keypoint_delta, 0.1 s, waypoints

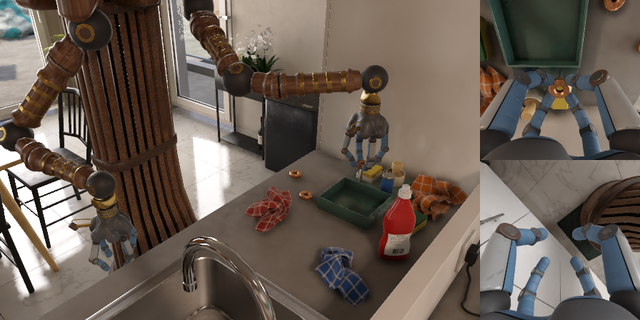R -420 907 1012, 0 100 0, 60 0 80, 70, tips 0 -45 179, 45 0 179, 0 45 179, -45 0 179. L 389 667 1185, 0 100 0, -100 0 -3, 36, tips 0 27 178, 28 0 178, 0 -28 179, -28 0 179. Base. Camera 1686, -1 48 88, 100 3 0

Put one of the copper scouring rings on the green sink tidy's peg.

R500499500497500497503501504t500500500i500500500m500500500r500500500 L499510501516500499487500498t500492496i492500497m500513494r511500495 B500500500
